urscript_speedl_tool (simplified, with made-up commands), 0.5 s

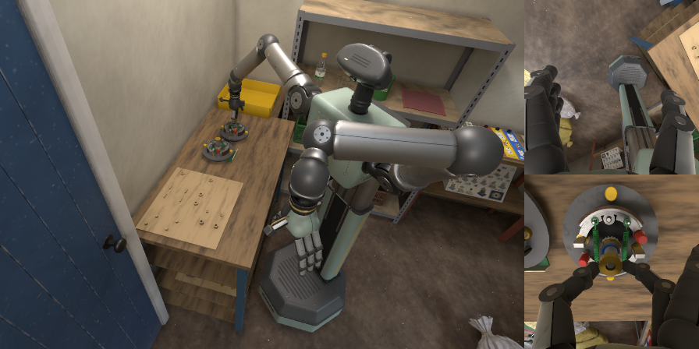R -84 1015 1511, 2 100 0, 17 0 98, 26, tips 0 -24 145, 23 99 133, 0 20 146, -23 102 130. L 125 626 404, 0 100 0, -52 0 86, 126, tips 0 76 145, 23 -74 147, 0 -74 147, -23 -74 147. Base. Camera 1135, 6 70 71, 100 -8 0

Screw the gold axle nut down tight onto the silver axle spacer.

right: speedl(in_tool([0.001, 0.001, 0.000, 0.02, 0.00, 1.08]), a=5)
right: rq_move(241)
right: set_thumb([0.000, 0.024, -0.009])
right: set_index([0.000, -0.024, 0.019])
right: set_middle([0.000, -0.033, -0.014])
right: set_ring([0.000, -0.021, 0.017])
left: speedl(in_tool([0.000, 0.000, 0.000, 0.00, 0.00, 0.00]), a=5)
left: rq_move(0)
left: set_thumb([0.000, 0.000, 0.000])
left: set_index([0.000, 0.000, 0.000])
left: set_middle([0.000, 0.000, 0.000])
left: set_ring([0.000, 0.000, 0.000])
set_base([0.000, 0.000, 0.000])
